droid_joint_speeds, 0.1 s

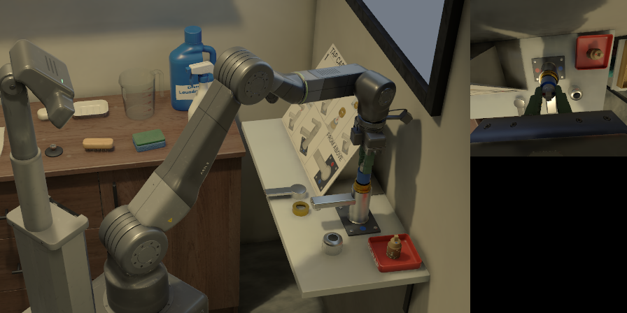R joints 18 49 52 0 79 -156, 647 -255 1045, 0 0 -100, -67 -75 0, 24. Torso joints 488. Base. Camera -775 -910 2183, 65 49 -59, 61 -79 1

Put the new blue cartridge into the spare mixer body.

[0.00, 0.02, 0.04, 0.00, -0.06, 0.00, 1.00, 0.000, 0.000, 0.000, 0.00]
